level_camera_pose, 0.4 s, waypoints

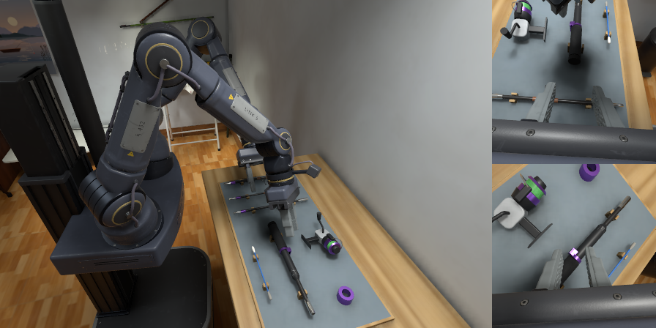R 123 540 468, 23 86 -45, -42 -33 -85, 28. L 56 541 632, 21 65 -73, -96 0 -27, 46. Base. Camera 636, 1 59 81, 100 -1 0
R531635367523586455458467415028 L514635408521565427404500473046 B500500500

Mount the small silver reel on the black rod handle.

R542634375513594468508466406028 L514635408521565427404500473047
